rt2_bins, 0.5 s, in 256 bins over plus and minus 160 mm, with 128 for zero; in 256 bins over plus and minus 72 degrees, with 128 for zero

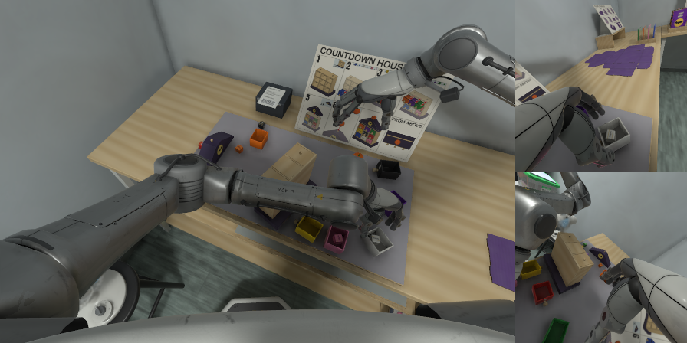R 572 -291 241, 0 0 -100, 26 96 0, 104, tips 9 -10 133, 25 112 135, 6 113 135, -11 113 131. L 343 -328 86, -32 -10 -94, -33 94 1, 65, tips 12 -10 134, 26 -92 136, 7 -92 135, -11 -44 71. Base. Head -2 55. Camera 126 -7 687, 56 -2 -83, -3 -100 0

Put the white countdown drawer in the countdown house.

0 128 128 128 128 128 128 0 128 128 128 128 128 128 128 128 128 128 128 128 126 124 124 128 129 131 94 128 128 128 128 128 128 128 128 128 128 128 128 128 128 128 128 128
